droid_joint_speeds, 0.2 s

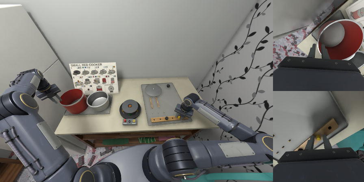R joints 102 64 92 119 -85 85 64, 294 -433 830, -1 0 -100, -71 -71 0, 30. L joints 10 45 -18 50 -6 79 12, 578 437 966, -1 0 -100, 55 -83 0, 18. Torso joints 490. Base. Head -14 47. Camera 49 -20 1503, 66 -17 -74, -25 -97 0

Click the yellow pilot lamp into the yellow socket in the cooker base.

[0.01, 0.01, 0.00, 0.01, -0.02, -0.02, 0.00, 0.73, 0.00, 0.00, 0.00, 0.00, 0.00, 0.00, 0.00, 0.83, 0.000, 0.000, 0.000, 0.00, 0.00, 0.00]
